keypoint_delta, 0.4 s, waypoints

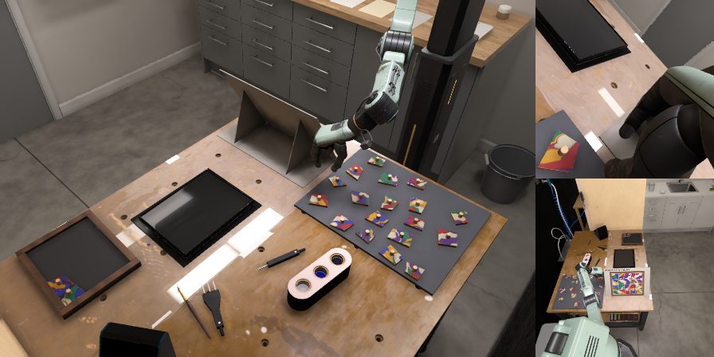R 181 900 996, -1 100 0, -93 -1 36, 17, tips 19 31 149, 20 81 150, 8 53 89, -13 48 79. Base. Camera 1027, 0 69 72, 100 0 0

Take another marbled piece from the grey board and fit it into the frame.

R544551542504499494500500506t500500500i500500500m500500500r500500500 B500500500
